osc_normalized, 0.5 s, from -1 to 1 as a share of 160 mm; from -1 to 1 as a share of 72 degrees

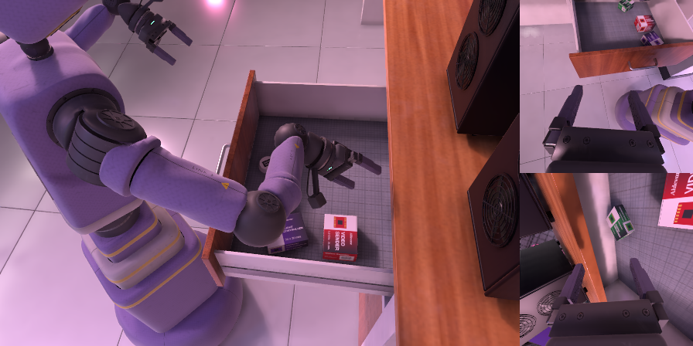R 443 -346 738, 52 -62 -58, -37 45 -81, 68. L 353 173 834, 34 -73 -59, -91 -42 1, 68. Camera 46 -589 1405, 31 49 -82, 76 -64 -10

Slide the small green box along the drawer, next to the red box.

[-0.001, 0.002, -0.301, -0.003, 0.003, 0.000, -1.00, 0.000, 0.000, 0.000, 0.000, 0.000, 0.000, -1.00]
